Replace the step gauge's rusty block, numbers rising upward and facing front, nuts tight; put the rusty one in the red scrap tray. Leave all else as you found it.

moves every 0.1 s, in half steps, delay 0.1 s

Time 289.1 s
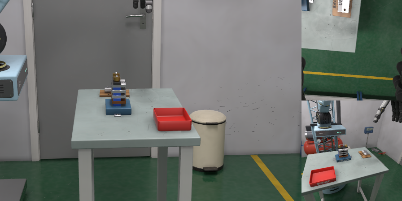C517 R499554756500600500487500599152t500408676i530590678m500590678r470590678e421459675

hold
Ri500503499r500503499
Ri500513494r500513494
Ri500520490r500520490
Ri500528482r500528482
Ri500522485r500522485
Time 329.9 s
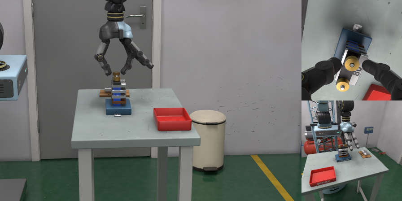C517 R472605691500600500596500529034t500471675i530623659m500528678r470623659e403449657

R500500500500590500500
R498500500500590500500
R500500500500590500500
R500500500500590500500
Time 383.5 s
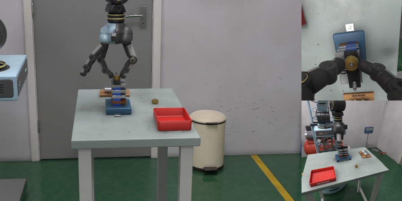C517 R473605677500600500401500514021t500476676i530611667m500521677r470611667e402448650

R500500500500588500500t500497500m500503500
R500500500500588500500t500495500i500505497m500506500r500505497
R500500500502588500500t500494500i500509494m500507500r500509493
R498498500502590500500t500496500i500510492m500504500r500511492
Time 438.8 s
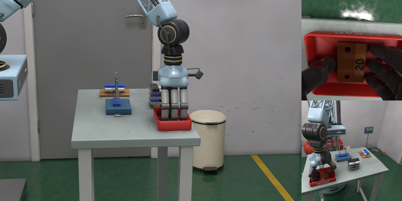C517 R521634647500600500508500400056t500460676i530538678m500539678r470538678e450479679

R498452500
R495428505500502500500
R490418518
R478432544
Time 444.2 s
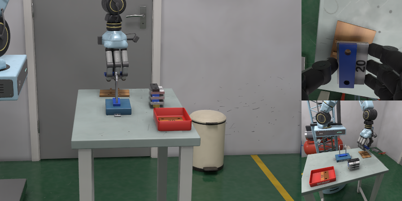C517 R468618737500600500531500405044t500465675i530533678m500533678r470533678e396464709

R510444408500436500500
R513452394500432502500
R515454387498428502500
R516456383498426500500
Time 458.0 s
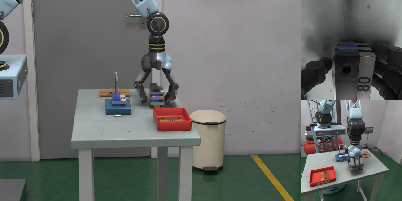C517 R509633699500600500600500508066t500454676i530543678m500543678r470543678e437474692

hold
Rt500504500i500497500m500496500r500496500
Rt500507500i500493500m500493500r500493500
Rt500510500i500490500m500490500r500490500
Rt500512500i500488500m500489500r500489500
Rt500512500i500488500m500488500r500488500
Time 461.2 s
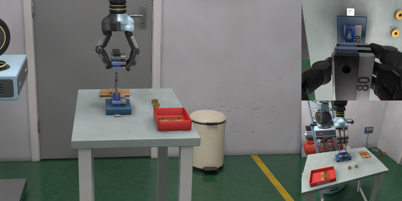C517 R475597681500600500600500508044t500465676i530533678m500533678r470533678e393447663

R499514516
R500520520
R498514518
R498506510
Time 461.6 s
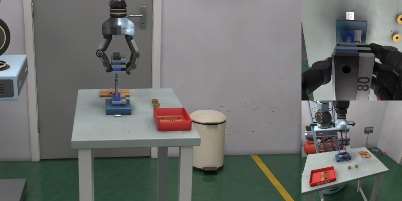C517 R475601684500600500600500508044t500465676i530533678m500533678r470533678e396448666

hold
hold
hold
hold
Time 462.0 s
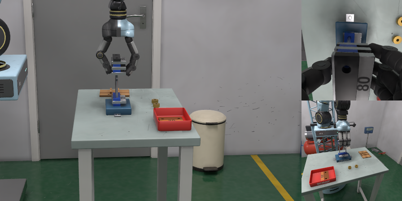C517 R475602685500600500600500508044t500465676i530532678m500533678r470533678e397449668

hold
R500498498
R500502498
R500504500
R498504500
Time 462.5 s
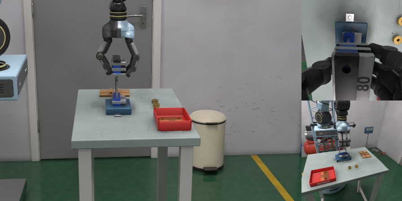C517 R475604685500600500600500508044t500465676i530533678m500533678r470533678e398449668

R498504500
R500504500
R500504500
R498504500
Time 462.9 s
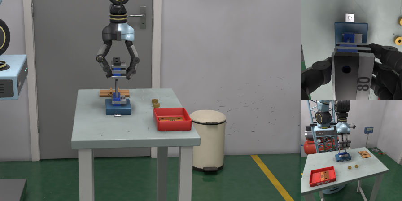C517 R475606685500600500600500508044t500465676i530533678m500533678r470533678e399450670

R498504500
R500504500
R500504500
R500492500
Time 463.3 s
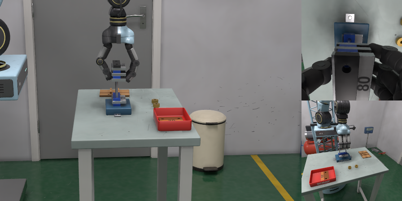C517 R475608685500600500600500508044t500465676i530532678m500533678r470533678e401450671

hold
hold
hold
hold
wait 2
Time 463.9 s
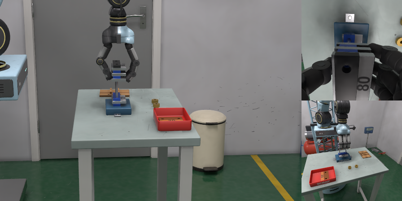C517 R475608685500600500600500508044t500465676i530533678m500533678r470533678e401450671

R500494498
R502496500
hold
R500494502
R498492502
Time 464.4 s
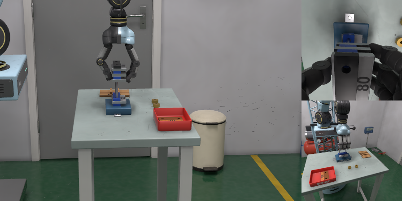C517 R475609685500600500600500508044t500465676i530532678m500533678r470533678e402450671

R496492501
hold
R496492499
R498492498
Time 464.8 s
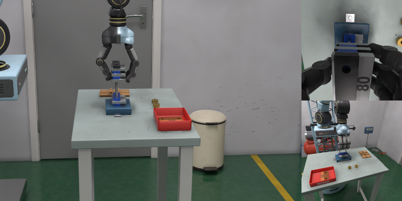C517 R474609685500600500600500508044t500465676i530532678m500533678r470533678e401450671

R501492496
hold
R502494498
R503494503
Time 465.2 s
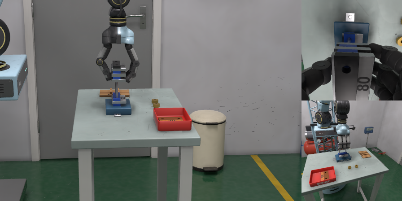C517 R475608684500600500600500508044t500465676i530532678m500533678r470533678e401450671

hold
R500492502
R498492500
hold
hold
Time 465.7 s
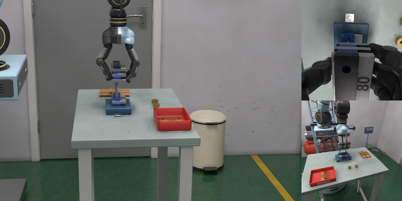C517 R475609685500600500600500508044t500465676i530532678m500533678r470533678e402450671

hold
R498494500
R498498500
R498502500
R500504500
R500504500
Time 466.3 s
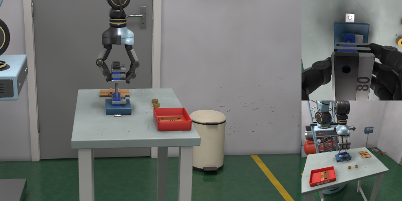C517 R475610685500600500600500508044t500465676i530532678m500533678r470533678e402451671

R500504500
R500502500
R500502500
R498504500
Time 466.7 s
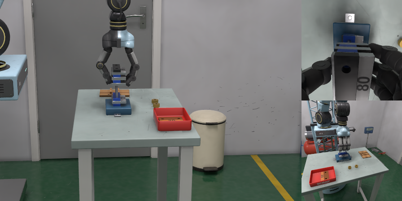C517 R475612685500600500600500508044t500465676i530532678m500533678r470533678e404452673

R498504500
R500504500
R500504500
R500504500
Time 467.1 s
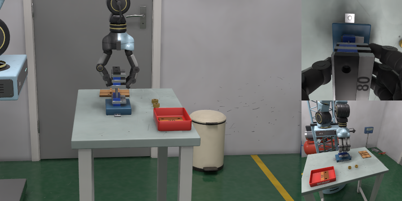C517 R475614685500600500600500508044t500465676i530532678m500533678r470533678e406452674

R498504500
R498504500
R500504500
R500504500i500488497m500488498r500486496
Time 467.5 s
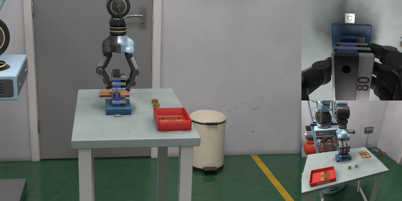C517 R475617685500600500600500508044t500465676i530532678m500533678r470533678e408453675

R498504500
R498502500
R500498500
hold
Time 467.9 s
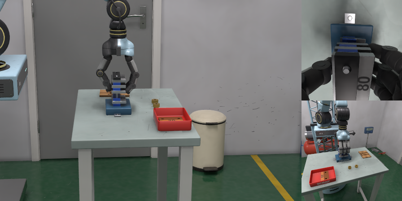C517 R475619685500600500600500508044t500465676i530532678m500533679r470533678e410454676

hold
hold
R498506498
R498518498
R498520498
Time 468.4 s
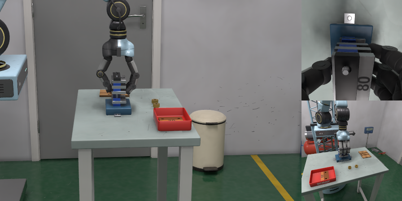C517 R475620685500600500600500508044t500465676i530532678m500533679r470533678e410455676

R498512500
hold
hold
hold
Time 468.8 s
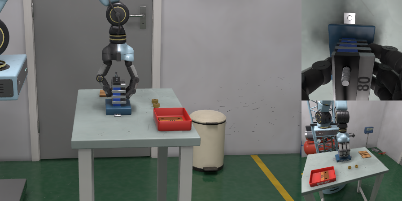C517 R475623685500600500600500508044t500465676i530532678m500533679r470533678e413456678

R500494500
hold
R500494500
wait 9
R500500500t500519494i500490497m500490497r500489497
R500502500t500507498i500496499m500496499r500496499
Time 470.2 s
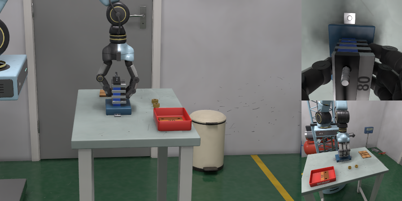C517 R475623685500600500600500508044t500465676i530532678m500533679r470533678e413456677

R498506498t500499500i500501500m500501500r500501500
hold
Ri500501500m500501500r500501500
Rt500499500i500501500m500501500r500501500
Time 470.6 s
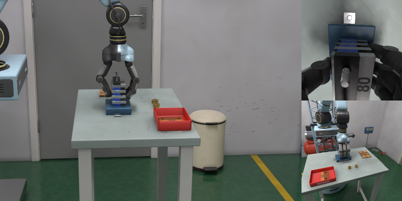C517 R475624684500600500600500508048t500463676i530534678m500534679r470534678e414456678

Rt500498500i500503500m500503500r500503500
Rt500493500i500507500m500507500r500507500
R500500500t500490500i500510500m500510500r500510500
hold
Rt500495500i500505500r500505500
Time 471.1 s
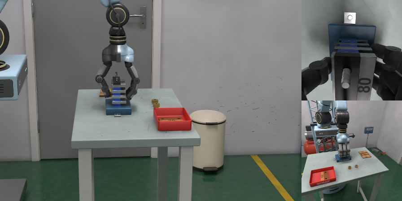C517 R474624684500600500600500508058t500458676i530540678m500540679r470540678e414456678

hold
hold
hold
R500496500
R500478500
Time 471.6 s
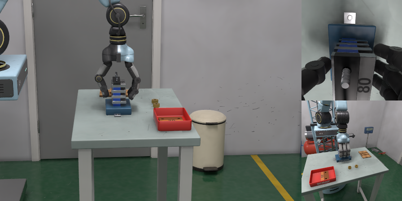C517 R474624684500600500600500508068t500454676i530544678m500545678r470545678e414456678

R500456500
R498428500
R498410500
R500404498
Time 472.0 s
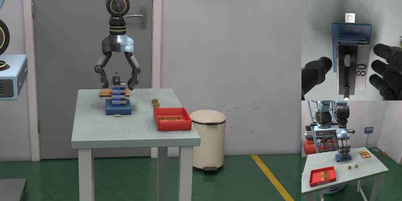C517 R474613685500600500600500508068t500454676i530544678m500545678r470545678e407453674

R500408498
R502428500
R500450500
R502474500
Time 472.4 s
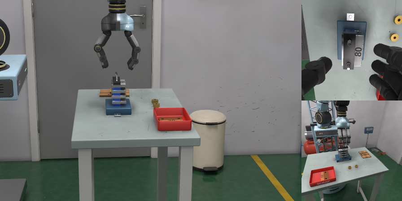C517 R474596684501600500600499508068t500454676i530544678m500545678r470545678e394447664

hold
hold
hold
Rt500498501i500503501m500501500r500503500
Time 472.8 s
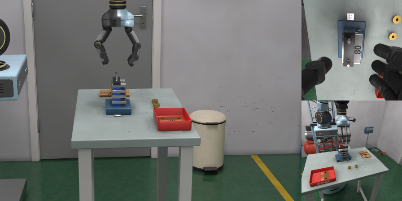C517 R475594684500600500600500508068t500454676i530544678m500545678r470545678e392447662

Rt500487503i500522502m500512502r500522502
Rt500471504i500547498m500528503r500547498
Rt500461501i500569483m500539500r500569483
Rt500465498i500553482m500535498r500553482
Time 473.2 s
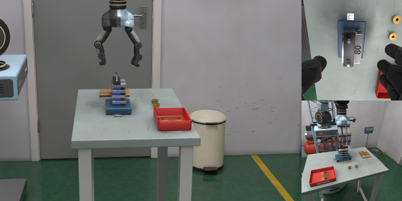C517 R475594684500600500600500508102t500438680i530575680m500563682r470575680e392447662

Ri500531484m500521496r500531484
Rt500488497i500516488r500516488
Rt500495498m500502499
hold
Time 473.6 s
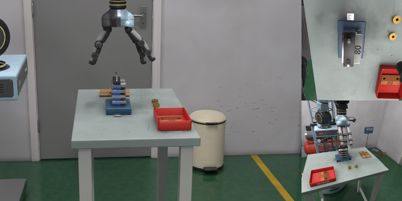C517 R475594684500600500600500508152t500409677i530620661m500590678r470620661e392447662

R508502502500498500500t500502499m500497500
R527506508500492500500t500505499m500493500
R550512513500486500500t500509500m500490500
R576518519500482500500t500510500m500490500
